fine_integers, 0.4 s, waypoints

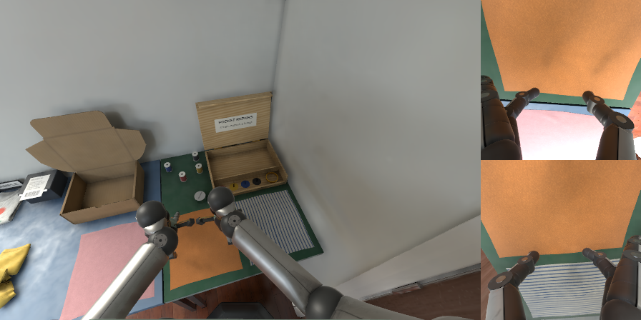R 430 46 42, 3 -5 -100, 97 24 1, 70, tips 0 -45 145, 23 101 131, 0 43 146, -23 100 132. L 381 242 46, 3 1 -100, -97 -25 -3, 70, tips 0 45 145, 23 -102 130, 0 -43 147, -23 -102 130. Base. Head 0 49. Camera 131 1 790, 65 0 -76, 0 -100 0
42981,4556,4234,19033,24351,-340,6967,0,-4469,14520,2303,10101,13067,0,4268,14627,-2303,9961,13184,38129,24223,4625,-24675,19090,-260,6976,0,4491,14509,2303,-10206,12973,0,-4255,14673,-2303,-10209,12970,0,0,0,11,8561

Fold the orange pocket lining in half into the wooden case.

42944,4530,1884,19186,24346,-529,6998,0,-4432,14520,2303,10346,12905,0,4304,14629,-2303,10299,12855,38051,23929,2255,-24777,19339,-81,6984,0,4482,14524,2303,-10356,12910,0,-4207,14667,-2303,-10359,12907,-8,-21,0,-15,8557
